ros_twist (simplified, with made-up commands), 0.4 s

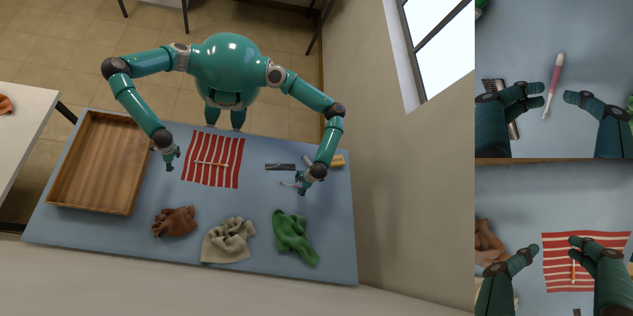R 529 -180 152, -1 0 -100, -100 -1 1, 45, tips 0 -32 145, 12 30 146, -12 30 146. L 515 456 35, 1 -1 -100, 100 8 1, 25, tips 0 21 129, 12 -20 131, -12 -20 131. Base. Camera 864 63 1117, -38 5 -92, -12 99 10

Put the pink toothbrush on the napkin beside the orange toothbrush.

right_twist: {linear: {x: 0.000, y: 0.000, z: 0.000}, angular: {x: 0.00, y: 0.00, z: 0.00}}
right_gripper: {position: 0.045}
right_thumb: {thumb_x: 0.000, thumb_y: 0.000, thumb_z: 0.000}
right_index: {index_x: 0.000, index_y: 0.000, index_z: 0.000}
right_middle: {middle_x: 0.000, middle_y: 0.000, middle_z: 0.000}
left_twist: {linear: {x: 0.004, y: 0.009, z: -0.033}, angular: {x: 0.00, y: 0.00, z: -0.27}}
left_gripper: {position: 0.025}
left_thumb: {thumb_x: 0.000, thumb_y: 0.000, thumb_z: 0.000}
left_index: {index_x: 0.000, index_y: 0.000, index_z: 0.000}
left_middle: {middle_x: 0.000, middle_y: 0.000, middle_z: 0.000}
cmd_vel: {linear: {x: 0.000, y: 0.000}, angular: {z: 0.000}}
